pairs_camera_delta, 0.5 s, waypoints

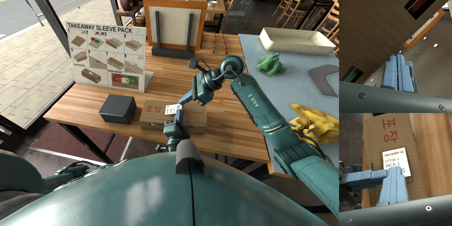R 50 -45 520, -64 42 64, 9 -79 61, 0. L 39 0 531, 11 -77 63, -50 -59 -64, 0. Base. Head 7 52. Camera 507, 0 -62 -79

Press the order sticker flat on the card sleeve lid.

R: position x=-52 y=+9 z=+32 rotation rx=-0.7 ry=-2.7 rz=-9.8 grip=+1 | L: position x=+0 y=+0 z=+0 | base forward=+0 left=+0 turn_left=+0.0
